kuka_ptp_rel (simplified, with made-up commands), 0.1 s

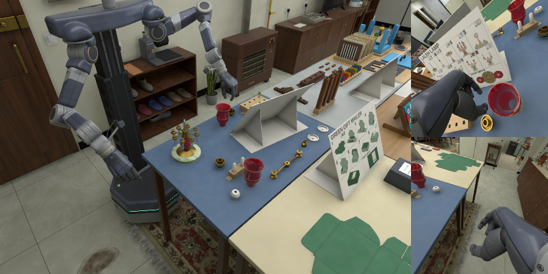R joints 64 47 -60 74 58 -63 10, 548 -360 152, 7 40 -91, 98 -20 -1, 24, tips 15 19 124, 15 74 125, 7 44 74, -10 40 66, -21 39 59. L joints 65 99 -122 102 53 -34 67, 475 324 167, 1 1 -100, -100 -8 -1, 12, tips 16 -28 124, 15 -67 125, 6 -44 74, -10 -40 66, -21 -39 60. Torso joints 645. Base. Camera 1230 -719 917, -52 58 -63, 75 66 0

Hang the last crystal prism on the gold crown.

R: PTP_REL {A1 -0.01, A2 0.10, A3 0.04, A4 0.07, A5 0.02, A6 -0.11, A7 0.10}
R: GRIP(24.1)
L: PTP_REL {A1 0.83, A2 1.14, A3 -2.01, A4 -2.72, A5 3.63, A6 3.63, A7 -3.41}
L: GRIP(12.3)
SET_torso({t1 -1.1})
